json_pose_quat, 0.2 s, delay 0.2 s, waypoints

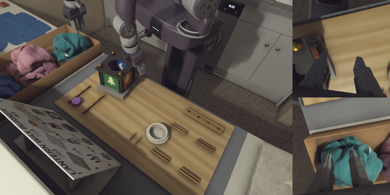R 383 -263 206, 0 0 -100, 94 35 0, 30. L 261 117 185, -28 1 -96, 6 100 -1, 48. Base. Camera 595 617 720, -39 -50 -78, -83 56 6
{"right": {"position": [0.383, -0.263, 0.206], "rotation": [0.000, 0.569, 0.822, 0.002], "gripper": 0.030}, "left": {"position": [0.261, 0.117, 0.185], "rotation": [0.144, -0.030, -0.989, 0.000], "gripper": 0.048}, "base": [0.000, 0.000, 0.000]}

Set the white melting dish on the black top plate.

{"right": {"position": [0.383, -0.263, 0.207], "rotation": [0.001, 0.569, 0.822, 0.001]}, "left": {"position": [0.273, 0.176, 0.164], "rotation": [0.108, 0.023, -0.994, 0.002], "gripper": 0.088}}
